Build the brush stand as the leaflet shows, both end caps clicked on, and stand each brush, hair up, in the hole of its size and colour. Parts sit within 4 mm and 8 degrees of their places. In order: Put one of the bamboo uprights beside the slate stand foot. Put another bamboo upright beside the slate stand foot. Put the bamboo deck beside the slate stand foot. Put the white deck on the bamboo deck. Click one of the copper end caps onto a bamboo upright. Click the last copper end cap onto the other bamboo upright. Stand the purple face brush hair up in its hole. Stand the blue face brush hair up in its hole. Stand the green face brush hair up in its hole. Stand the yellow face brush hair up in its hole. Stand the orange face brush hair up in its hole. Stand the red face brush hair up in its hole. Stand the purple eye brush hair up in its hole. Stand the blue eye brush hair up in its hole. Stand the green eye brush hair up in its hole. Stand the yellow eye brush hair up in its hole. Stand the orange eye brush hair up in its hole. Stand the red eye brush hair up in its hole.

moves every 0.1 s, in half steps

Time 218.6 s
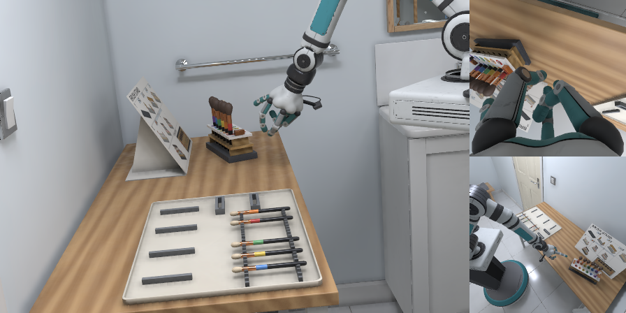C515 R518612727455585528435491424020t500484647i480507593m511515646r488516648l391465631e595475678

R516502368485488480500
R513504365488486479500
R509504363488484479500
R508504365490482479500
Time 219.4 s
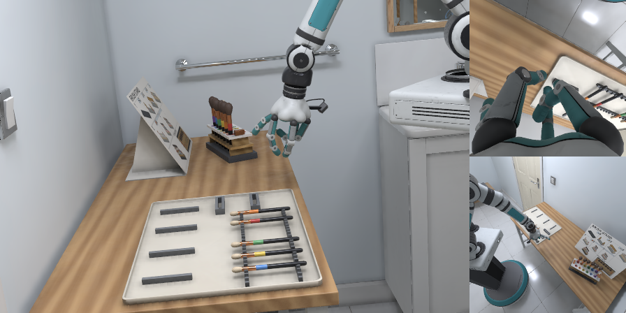C515 R522614671479597508454498411020t500484647i480507593m511515646r488516648l391465631e594470656

R493506366495478482500
R490506367497478483500
R487506367497478486500
R484508368497478486500
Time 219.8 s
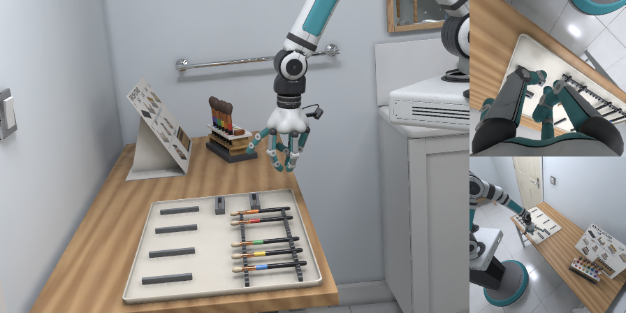C515 R521616643490599505468501405020t500484647i480507593m511515646r488516648l391465631e589473645

R482508368499478487500
R480508367498480489500
R479508369498482492500
R477508372500484493500
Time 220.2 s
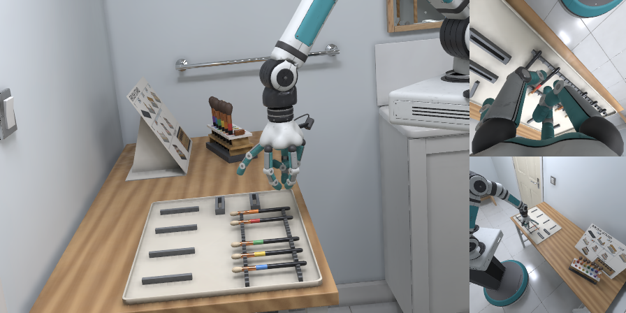C515 R517618615498600504482503402020t500484647i480507593m511515646r488516648l391465631e583479632

R474510373500484493500
R474510373499486494500
R471510373497488498500
R469508376498490499500
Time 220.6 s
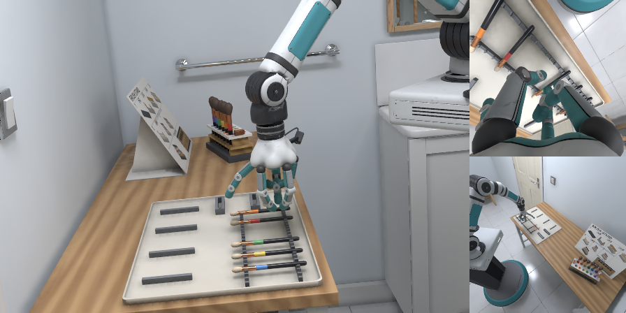C515 R511620587502600504493504400020t500484647i480507593m511515646r488516648l391465631e578489619

R466510377497490501500
R466512377496492502500
R467514385493494503500
R470516396493494503500
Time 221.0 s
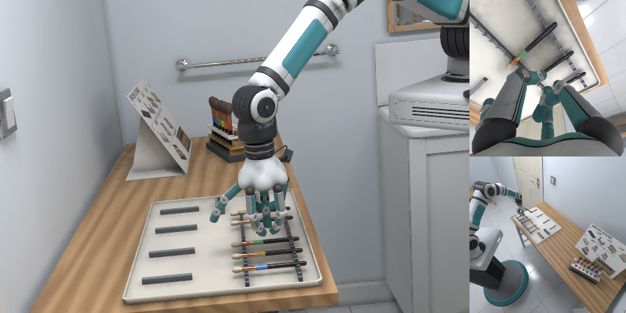C515 R504623560502600503499503400020t500484647i480507593m511515646r488516648l391465631e574504606

R474520421
R483522444498496503500
R492520470498498503500
R498516489
